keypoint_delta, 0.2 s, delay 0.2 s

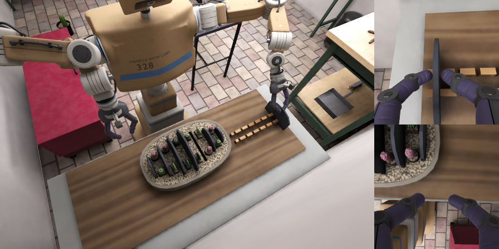R -210 649 299, 11 97 -22, -89 0 -46, 31, tips 0 -24 146, 0 24 147. L 469 769 492, 34 75 -57, -87 3 -48, 11, tips 0 14 146, 0 -13 147. Base. Camera 872, 2 89 46, 100 -3 0

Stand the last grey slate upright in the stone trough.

R500500500504500502496500498t500500500i500500500 L500500500510500505491500495t500495501i500508499 B500500500
